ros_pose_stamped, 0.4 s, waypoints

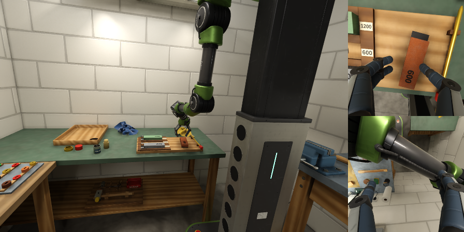R 219 -339 1589, 8 -6 -100, 99 13 7, 126, tips 0 -75 146, 12 74 147, -12 74 147. L 471 226 857, 18 5 -98, 5 -100 -4, 56, tips 0 37 146, 12 -35 146, -12 -35 146. Base. Camera -662 494 1282, 96 -17 -23, -16 -99 6
right_pose: {position: {x: 0.2187, y: -0.3389, z: 1.5887}, orientation: {x: 0.660, y: 0.750, z: 0.002, w: 0.050}}
right_gripper: {position: 0.1261}
right_thumb: {thumb_x: 0.0000, thumb_y: -0.0748, thumb_z: 0.1456}
right_index: {index_x: 0.0115, index_y: 0.0736, index_z: 0.1467}
right_middle: {middle_x: -0.0115, middle_y: 0.0736, middle_z: 0.1467}
left_pose: {position: {x: 0.4712, y: 0.2262, z: 0.8568}, orientation: {x: -0.995, y: -0.021, z: -0.093, w: 0.023}}
left_gripper: {position: 0.0555}
left_thumb: {thumb_x: 0.0000, thumb_y: 0.0372, thumb_z: 0.1455}
left_index: {index_x: 0.0115, index_y: -0.0355, index_z: 0.1462}
left_middle: {middle_x: -0.0115, middle_y: -0.0354, middle_z: 0.1461}
base: {forward: 0.0000, left: 0.0000, turn_left: 0.000}

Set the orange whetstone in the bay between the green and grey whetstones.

right_pose: {position: {x: 0.2184, y: -0.3388, z: 1.5888}, orientation: {x: 0.660, y: 0.750, z: 0.002, w: 0.050}}
left_pose: {position: {x: 0.4645, y: 0.2057, z: 0.8487}, orientation: {x: -0.994, y: 0.058, z: -0.089, w: 0.014}}
left_thumb: {thumb_x: 0.0000, thumb_y: 0.0371, thumb_z: 0.1456}
left_index: {index_x: 0.0115, index_y: -0.0358, index_z: 0.1463}
left_middle: {middle_x: -0.0115, middle_y: -0.0351, middle_z: 0.1461}
